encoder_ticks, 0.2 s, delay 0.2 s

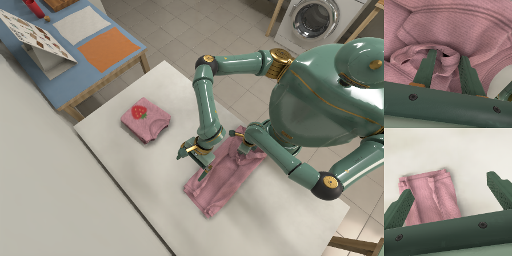R joints 113 39 -94 91 -132 89 28, 656 -210 217, 51 0 -86, -1 -100 0, 110. L joints 97 -8 -102 92 -123 94 -7, 372 -116 32, 0 -1 -100, -99 -17 0, 35. Torso joints 249. Base. Camera 756 -76 948, -28 -31 -91, -70 71 -2
3333,2493,981,3079,549,3060,2370,110,3157,1953,887,3093,649,3113,1966,35,249,0,0,2048

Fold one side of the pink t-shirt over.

3333,2493,980,3079,549,3060,2370,110,3158,1951,888,3099,648,3115,1974,15,249,0,0,2048
